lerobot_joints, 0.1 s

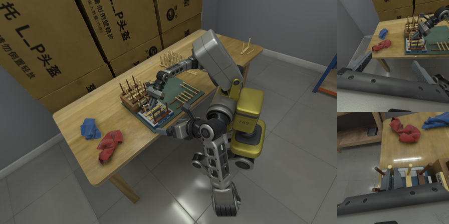R joints 87 18 -79 91 -89 52 -5, 479 118 142, 17 73 -67, 97 -23 0, 7. L joints 113 116 -31 136 -53 91 0, 205 335 347, 85 -16 -50, -37 -86 -36, 110. Torso joints 238. Base. Camera -46 695 912, 38 -56 -74, -89 -43 -13
{"right_j1.pos": 87.2, "right_j2.pos": 18.5, "right_j3.pos": -79.0, "right_j4.pos": 91.4, "right_j5.pos": -88.6, "right_j6.pos": 52.1, "right_j7.pos": -5.0, "right_grip.pos": 7, "left_j1.pos": 112.9, "left_j2.pos": 116.5, "left_j3.pos": -30.6, "left_j4.pos": 136.1, "left_j5.pos": -52.9, "left_j6.pos": 90.9, "left_j7.pos": -0.1, "left_grip.pos": 100, "t1.pos": 238.3, "forward.pos": 0.0, "left.pos": 0.0, "turn_left.pos": 0.0}

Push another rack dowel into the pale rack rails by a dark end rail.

{"right_j1.pos": 85.1, "right_j2.pos": 16.6, "right_j3.pos": -78.3, "right_j4.pos": 88.2, "right_j5.pos": -87.0, "right_j6.pos": 50.6, "right_j7.pos": -10.7, "right_grip.pos": 0, "left_j1.pos": 113.0, "left_j2.pos": 116.5, "left_j3.pos": -30.6, "left_j4.pos": 136.2, "left_j5.pos": -52.9, "left_j6.pos": 90.9, "left_j7.pos": -0.1, "left_grip.pos": 100, "t1.pos": 238.3, "forward.pos": -0.2, "left.pos": 0.1, "turn_left.pos": 0.0}
